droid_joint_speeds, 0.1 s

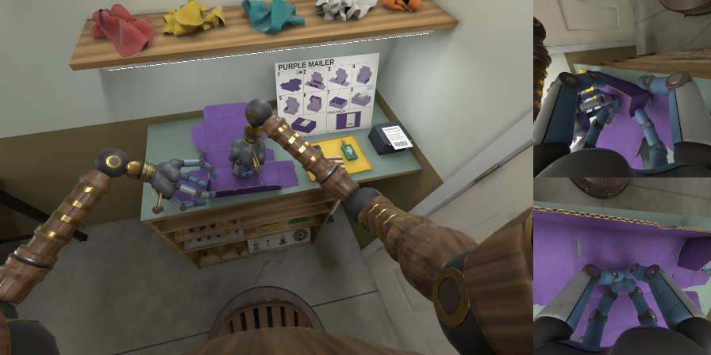R joints 24 36 -62 95 50 -103 -2, 619 20 879, -11 26 -96, 62 77 14, 3, tips 0 -8 174, 14 1 178, 1 14 178, -11 3 175. L joints 81 48 -100 112 93 -72 -23, 534 145 936, -3 -78 -62, -65 49 -58, 81, tips 0 50 179, 49 0 179, 0 -51 179, -50 1 179. Torso joints 413. Base. Head -7 57. Camera 104 -7 1643, 53 -7 -84, -13 -99 0

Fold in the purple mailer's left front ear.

[0.00, 0.00, 0.00, 0.00, 0.00, 0.00, 0.00, 0.97, 0.000, 0.000, 0.000, 0.000, 0.000, 0.000, 0.000, -0.010, -0.010, 0.000, 0.000, 0.000, -0.04, -0.07, -0.15, 0.17, -0.19, 0.12, 0.18, 0.59, 0.000, 0.000, 0.000, 0.000, 0.000, 0.000, 0.000, 0.000, 0.000, 0.000, 0.000, 0.000, 0.000, 0.000, 0.000, 0.00, 0.00, 0.00]
